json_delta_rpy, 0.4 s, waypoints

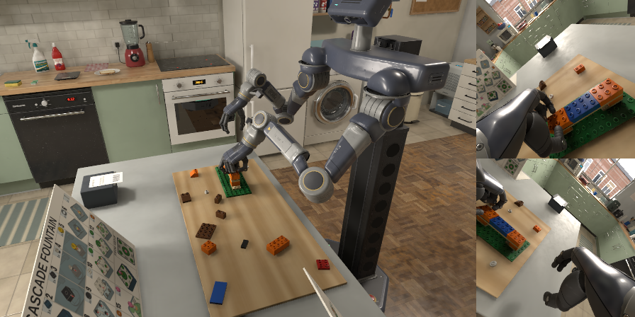R 401 -300 133, -2 0 -100, 100 3 -2, 50, tips 15 14 124, 24 79 125, 6 79 125, -10 40 66, -22 39 59. L 481 -47 63, 0 -3 -100, -100 6 0, 16, tips 18 -25 107, 18 -66 109, 6 -45 63, -10 -42 56, -22 -42 51. Base. Camera 767 972 699, -25 -84 -47, -95 30 -3

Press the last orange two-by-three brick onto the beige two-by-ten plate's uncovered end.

{"right": {"position": {"x": 0.0, "y": 0.3, "z": 0.1}, "thumb": {"thumb_x": 0.1, "thumb_y": -0.2, "thumb_z": -0.6}, "index": {"index_x": -0.1, "index_y": -0.7, "index_z": 0.6}, "middle": {"middle_x": -0.1, "middle_y": -0.4, "middle_z": 0.1}, "ring": {"ring_x": -0.1, "ring_y": 0.2, "ring_z": -0.1}, "little": {"little_x": 0.2, "little_y": 0.2, "little_z": -0.1}}, "left": {"position": {"x": -0.6, "y": 0.3, "z": -14.3}, "rotation": {"roll": 0.0, "pitch": -0.1, "yaw": 0.0}, "grip": 0.00, "thumb": {"thumb_x": 0.0, "thumb_y": -15.5, "thumb_z": -7.0}, "index": {"index_x": 3.0, "index_y": 17.0, "index_z": -9.0}, "middle": {"middle_x": 0.0, "middle_y": 0.2, "middle_z": 0.2}, "ring": {"ring_x": -1.0, "ring_y": -1.0, "ring_z": 0.0}, "little": {"little_x": 0.3, "little_y": 0.0, "little_z": -0.1}}, "base": {"forward": 0.0, "left": 0.1, "turn_left": 0.0}}
